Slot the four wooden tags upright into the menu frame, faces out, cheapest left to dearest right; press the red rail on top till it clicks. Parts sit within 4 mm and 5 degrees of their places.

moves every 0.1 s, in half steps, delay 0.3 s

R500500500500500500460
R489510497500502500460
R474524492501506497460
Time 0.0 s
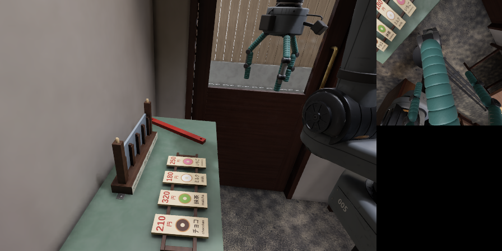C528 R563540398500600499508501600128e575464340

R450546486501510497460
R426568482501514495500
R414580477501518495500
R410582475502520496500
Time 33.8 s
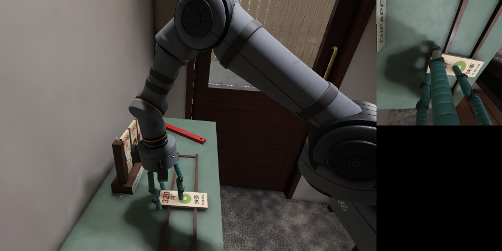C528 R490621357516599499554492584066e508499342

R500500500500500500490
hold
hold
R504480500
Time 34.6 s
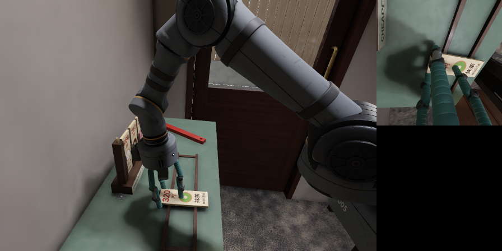C528 R491618357515599499554492584065e509498341

R478440588502498550500
R477450586505498546500
R478456576504498542500
R479460566504498537500
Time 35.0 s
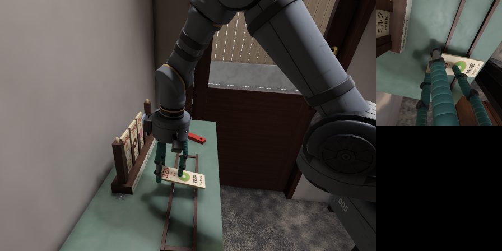C528 R489603369490599502554504584065e523484344

R480458571505500539500e540502527
R477454575505500544500e538512524
R475448578507498547500
R474444588508496551500
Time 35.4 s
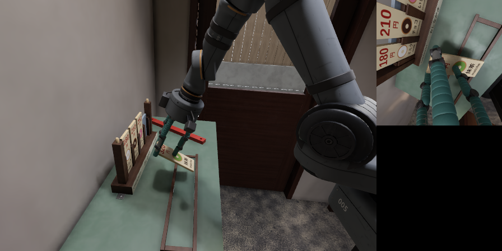C528 R485594386461592505550517585065e536479354

R473440598507498554500
R474438600508498556500
R473438594508498556500
R473438594506498557500
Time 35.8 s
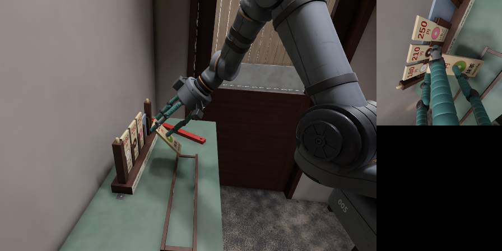C528 R479583403431572508541530586065e544482362

R469446577506498552500
R462458553505498546500
R454470528504500537500
R454482509503500528500
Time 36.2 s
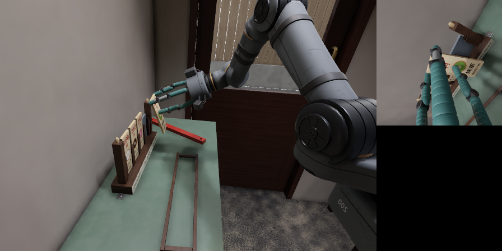C528 R474570424409539510526539588065e550493378

R465490500501500518500
R483496499501500509500
hold
R501500497
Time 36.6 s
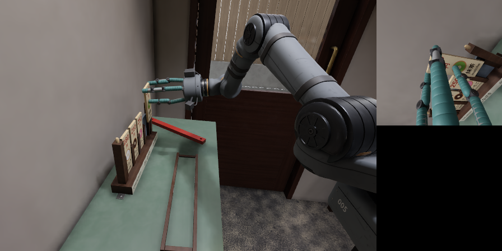C528 R465564430402515510516542590065e549506387

hold
R496502498
R490506499497500499500
R487508498
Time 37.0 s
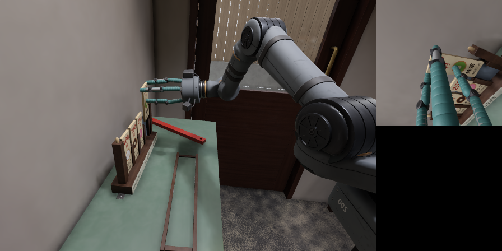C528 R464563430401513511515542590065e547508387

R493510500
R497510495
R498508492
R498506492
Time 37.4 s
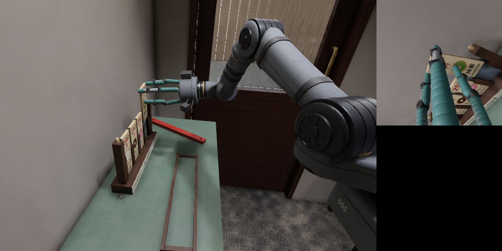C528 R462564430401513510515543589065e546509387

R499506494498500501500
R499508498494500501500
R500514504491498501500
R500514504491498501500
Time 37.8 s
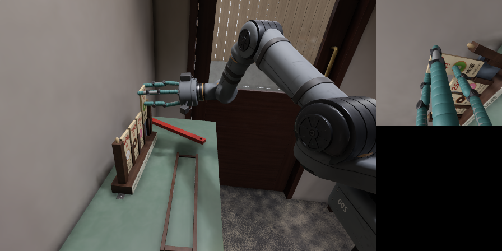C528 R462566429401513511515542589065e546509387

hold
hold
hold
R498510504492500498500
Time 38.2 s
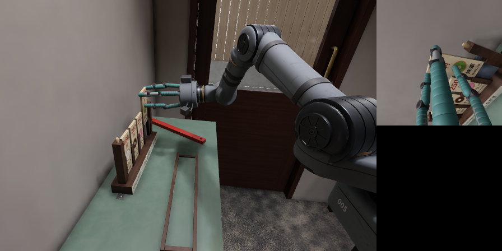C528 R462568430401513510515546588065e546512388

R496522512487500498500
R496538509487500498500
R499546505
R498546501
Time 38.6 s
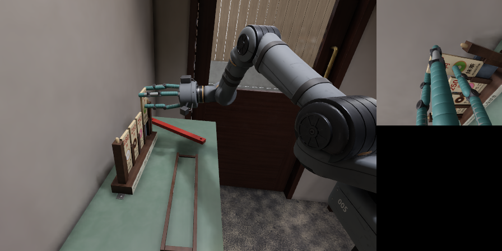C528 R462569431401514510516547587065e546512389

R497540499
R496534498
R495524499499500498509
R493516497500500500500
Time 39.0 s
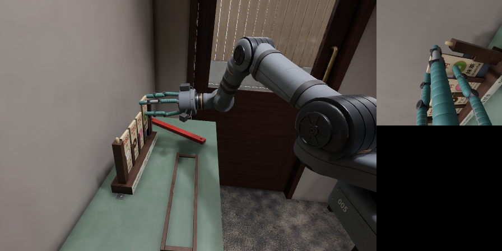C528 R462579432402515510516552584065e545519392

R492510495503500501510
R491508494
R491508494503500501514
R490508492504500500500
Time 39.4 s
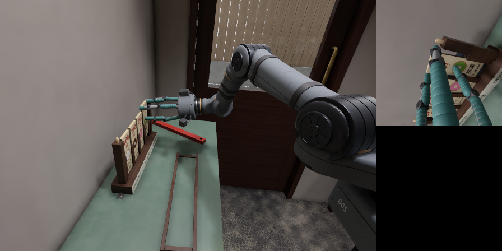C528 R461584432402515510516551584067e545523393

R490506492504500500512
R490506492
R491506494502500499511
R492504495
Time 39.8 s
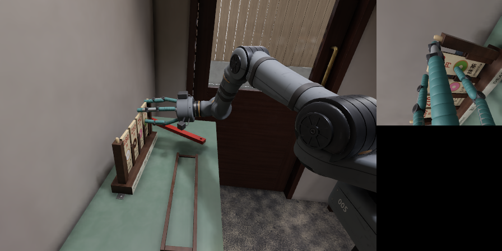C528 R460585431402515510517549586085e543525392

hold
hold
hold
hold
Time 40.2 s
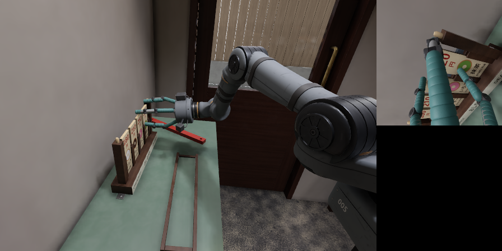C528 R459586429402516511517548586100e542525391

R502500499
R509498499
R525496499
R544498499502498499461
R554504505509492488500
R557512510515484475500
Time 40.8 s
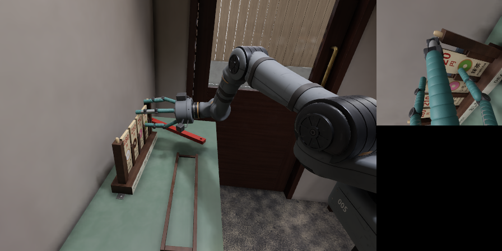C528 R459586429402516510517548586100e543525391

R556518515520478464500
R555524521524476458500
R554526523524474455500
R554526523524474455500
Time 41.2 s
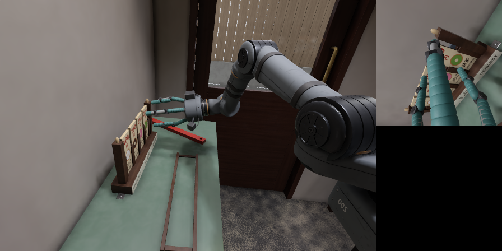C528 R468586429403521508516543589092e550520393

R556526522525474457500
R555524521525476457500
R556524522527476456500
R556524522526474454500
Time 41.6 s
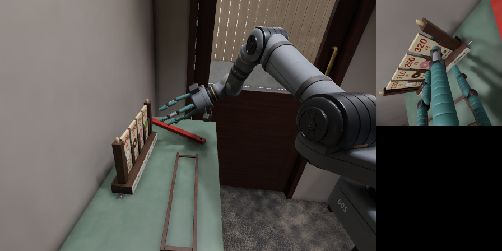C528 R482592434416553495507520598062e554512396

R557524524524474455500
R555524525524474455500
R556524522527476456500
R556526522527476456500
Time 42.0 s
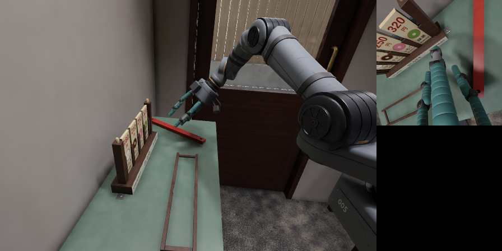C528 R494597439438579494492501600062e553507396

R553540522524476458500
R546556521521478462500
R529560513512486474500
R511550503506494487500
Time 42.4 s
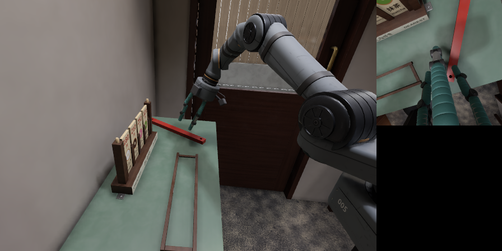C528 R506602445467594502471488595062e549506394

R503528498
R501512495
hold
R499500498
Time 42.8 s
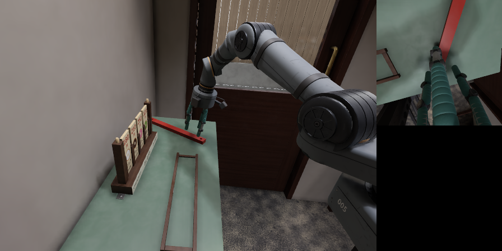C528 R513613448485598509458485590062e545511394

R500500500
R500510500
R500520500
R497528499
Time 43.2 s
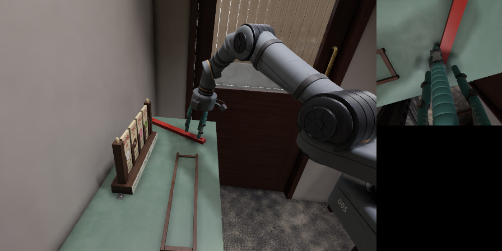C528 R513615448486598510458485590062e544512394

R497530499
R497526499
R498520501500502500471
R500512500
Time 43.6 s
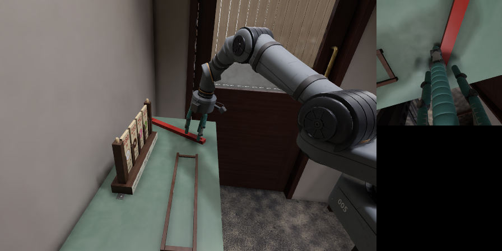C528 R513618448486599510458485590062e544514395

R500506500
R500502500
hold
hold
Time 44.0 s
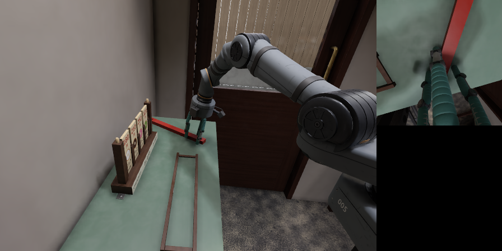C528 R513623448486599510459485590056e543517396

hold
hold
R500482500
R498460497
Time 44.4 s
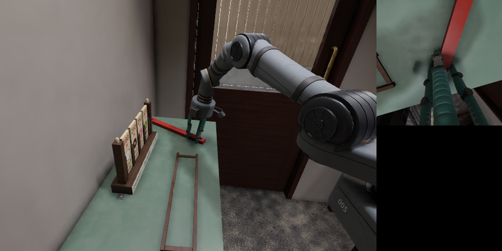C528 R513623448486599510459485590044e543517396

R490428487500510500500
R480406470500522500500
R465402453500536500500
R456410438497546499500
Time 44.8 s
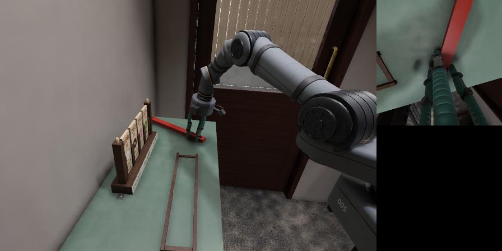C528 R513619448486599510459485590043e543514395

R450418430497552499500
R447420427500552500500
R443424422500550500500
R439432415498546501500
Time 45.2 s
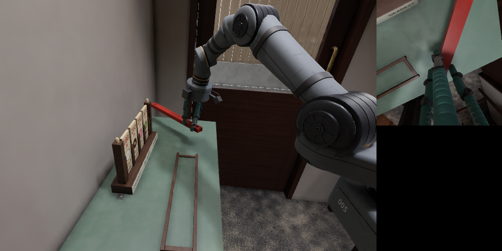C528 R507602440488599512478485596043e539500383

R434442409498540501500
R430452404500534500500
R429462402500528500500
R427468402500524500500
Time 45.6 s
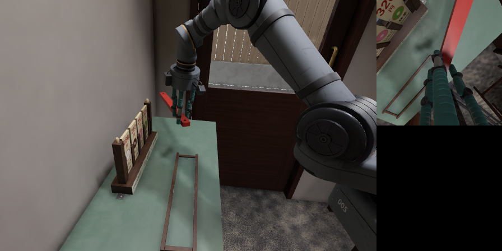C528 R494584422494599515519486597043e532490366

R427472402500522500500
R429474402500520500500
R432474408498520501500
R438476416498518501500
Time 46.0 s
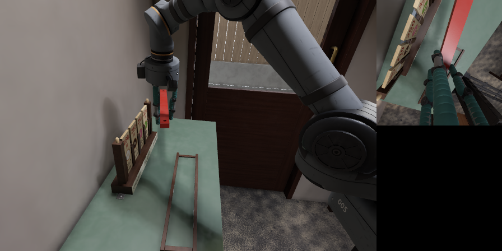C528 R479575401498599516541486590043e523488351

R454484439500512500500
R471490459501508502500
R486494480
hold
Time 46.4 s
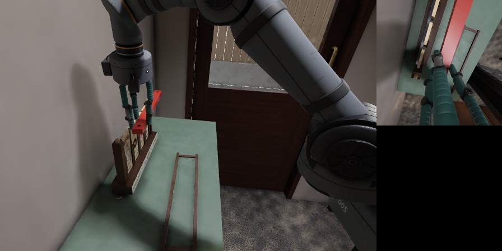C528 R464569381501599516554487583043e515490340

R501500502500500500500
hold
R497500499
R486502499502500499500
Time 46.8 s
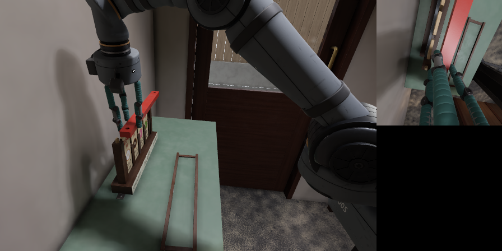C528 R460568375501599516558487581043e513491337

R472506503
R464510506503500498500
R464512506
R473514502
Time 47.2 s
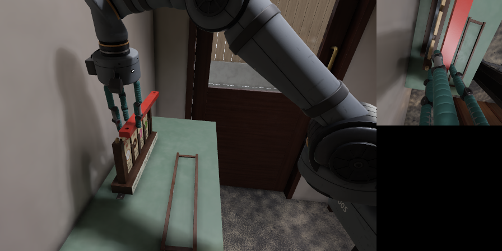C528 R459568375501599516558486580043e511492337

R487514501
R496516500
R500516500
R500516500
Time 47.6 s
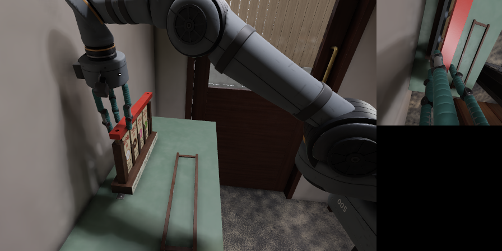C528 R452571376503599517558485580043e505502340

R498514501
R500508500
R500502500
hold
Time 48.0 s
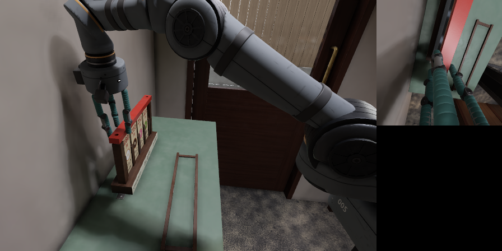C528 R452574376502599517558485580043e505502340

hold
R500498500500500500513
R498496501
R499488505
